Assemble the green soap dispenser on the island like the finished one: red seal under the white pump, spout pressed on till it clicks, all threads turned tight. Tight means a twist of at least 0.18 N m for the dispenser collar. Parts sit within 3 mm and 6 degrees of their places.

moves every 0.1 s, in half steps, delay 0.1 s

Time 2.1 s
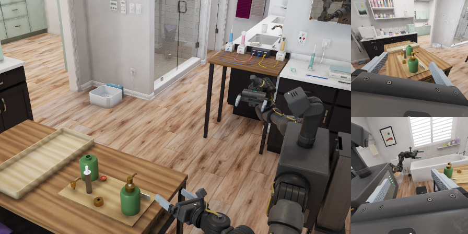C528 R590669600462507408407500538110e640719690 L499693477435507576574530560110e568739401

hold
R500494500 L500496500
R500482500e500482500 L500482500e500482500
R500466500e502466500 L500466500e500466500
R500450500e500452500 L500450500e500450498
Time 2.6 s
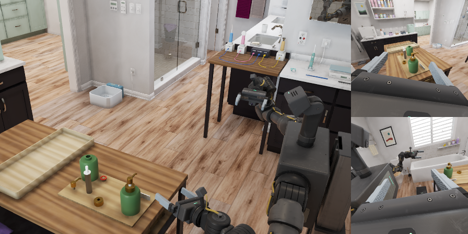C528 R590666600462507408407500538110e640718690 L499691477435507576574530560110e568738401

R502444500e496446500 L502444500e498446496
R500446500e496448500 L500446500e498446496
R500454500e500454500 L500454500e498454500
R500458500e500458500 L500456500e500458502
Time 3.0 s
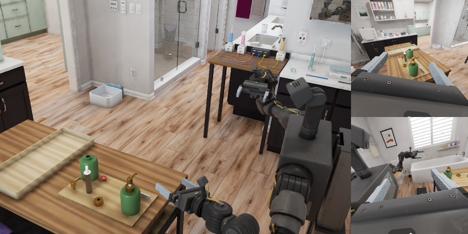C528 R590656600462507408407500538110e639708690 L499680477435507576574530560110e568728400

R500454500e500456500 L500454500e500456500
R500456500e500456500 L500454500e500456500
R500464500e504462500 L500464500e502464502
R500480500e508476499 L500480500e505480506
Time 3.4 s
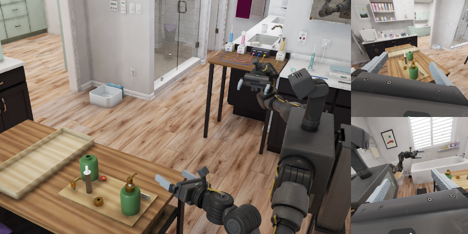C528 R590647600462507408407500538110e639699690 L499671477435507576574530560110e568719400

hold
hold
hold
L500498500
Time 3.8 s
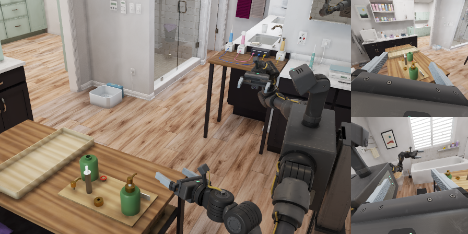C528 R590646600462507408407500538110e640696690 L499670477435507576574530561110e568717401

hold
R502498500
B500500496
B500500488
B500500479
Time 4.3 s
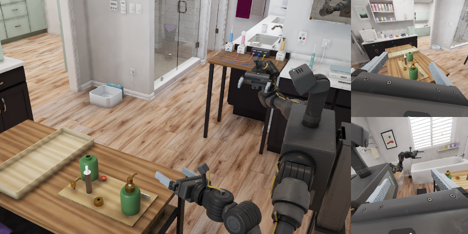C528 R590646600462507408408500539110e641696690 L499670478436507576574530560110e568716401

B500500472
L500498504 B500500465
B500500458
B500500452
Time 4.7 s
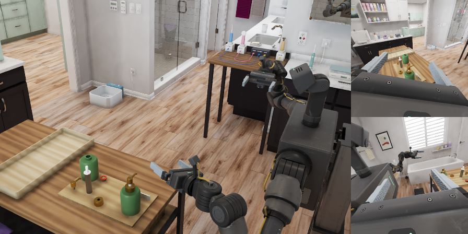C528 R597646605453507412412500547110e653696690 L495670491443507582579530553110e558716408

R502500502 B500500445
L500500502 B500500439
B500500434
B500500430
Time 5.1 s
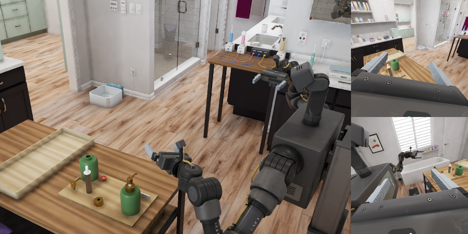C528 R610646612439507421421500561110e679696687 L490670518458507590587530539110e539716424

B500500426
B500500423
B500500421
L501498502 B500500419
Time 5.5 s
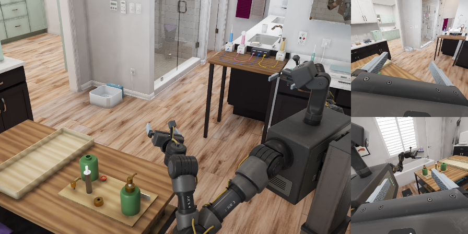C528 R629646618423507437437500577110e713696676 L491670554479507598594530518110e517716450

B500500418
B500500415
B500500416
B500500416
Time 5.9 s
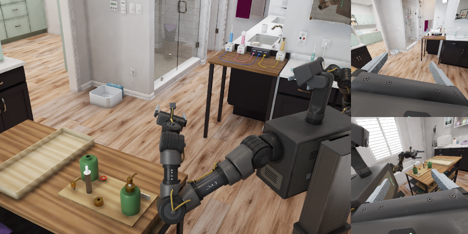C528 R651646620410507458458500591110e746696655 L501670592504507600595530494110e501716484

B500500418
B500500421
B500500425
B500500428
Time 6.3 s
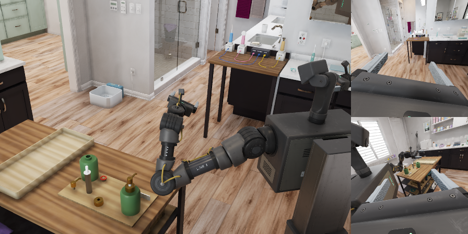C528 R670646617403507478478500598110e773696627 L517670621525507597592530474110e494716521

B500500433
L499500497 B500500438
B500500443
B500500451
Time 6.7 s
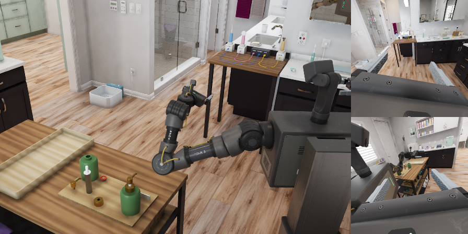C528 R689646609400507501501500600110e790696599 L541670648546507588584530454110e495716552

B500500456
L498500500 B500500464
B500500471
B500500478
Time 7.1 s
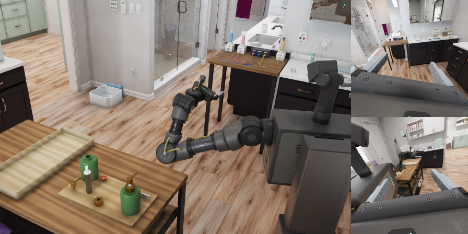C528 R698646603401507513513500599110e797696579 L556670660557507582577530444110e499716572

B500500485
R498500502 L496500497
hold
hold
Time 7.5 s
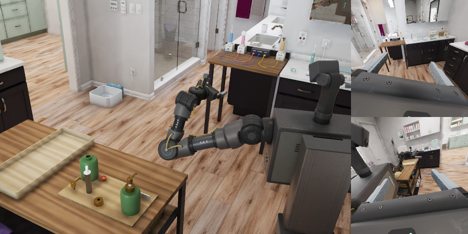C528 R700646602402507517517500599110e799696572 L561670663560507580575530441110e501716579

hold
hold
hold
hold
B503500503
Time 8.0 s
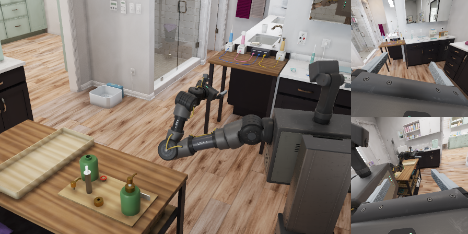C528 R700646602402507517517500599110e799696572 L560670663560507580575530441110e501716579

B508500507
B514500512
B519500516
B523500520
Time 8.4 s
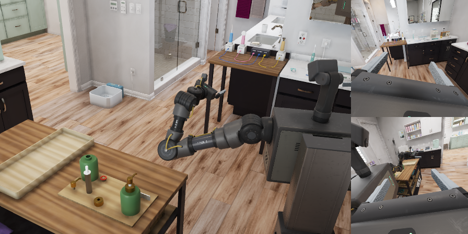C528 R699646607401507514514500599110e799696578 L558670664558507581577530443110e501716579

B527501524
L498500500 B532501528
R498500502 B536501531
B540501533
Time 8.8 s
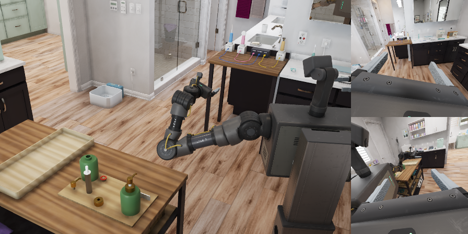C528 R695646623400507507507500600110e797696601 L549669669551507586581530449110e499716580

B545502539
B549502542
L497502501 B552502544
B555502546
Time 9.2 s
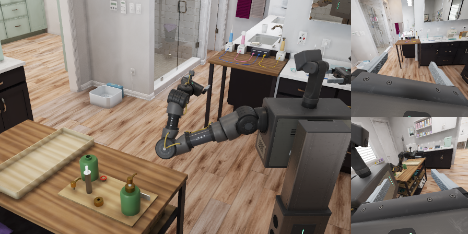C528 R686646648400507495495500600110e790696637 L536670677541507591586530459110e497716582

B559503551
B561503553
B565503555
L498500499 B568504557
